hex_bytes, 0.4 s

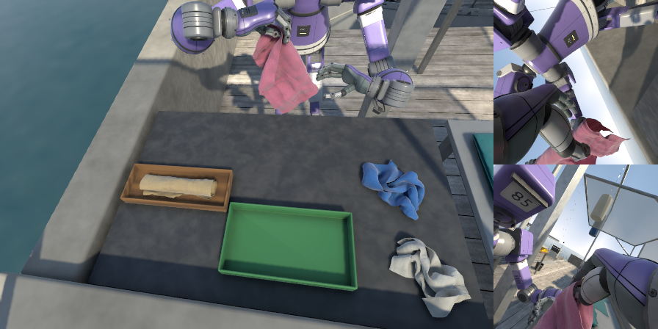R 48 406 647, 59 78 20, 79 -61 8, 0, tips 14 47 122, 21 54 125, 4 53 124, -13 50 122. L 190 619 671, -98 10 -16, 17 19 -97, 59, tips 15 -10 124, 21 -84 125, 4 -84 125, -13 -84 122. Base. Camera 1647, -9 85 52, 99 11 0

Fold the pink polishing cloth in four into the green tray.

800800800800800800FFF80080080080080080080080080080080080082F7E89637FA8688127698047A980180083A8007FF8147FF80080E800800800800
